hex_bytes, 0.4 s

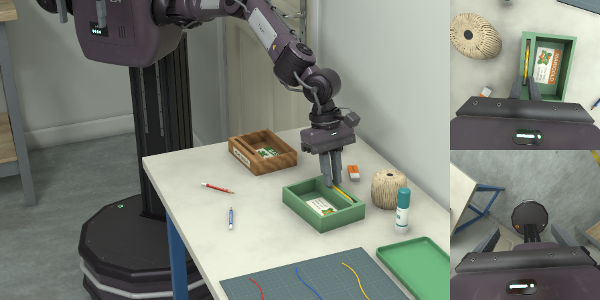R -390 568 1887, 0 100 0, -90 0 44, 110. L 205 807 1433, 11 97 -21, -88 0 -47, 14. Camera 860, -2 45 89, 100 4 0

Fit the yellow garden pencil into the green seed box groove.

8008008008008008000008058017BD8017F9801D23
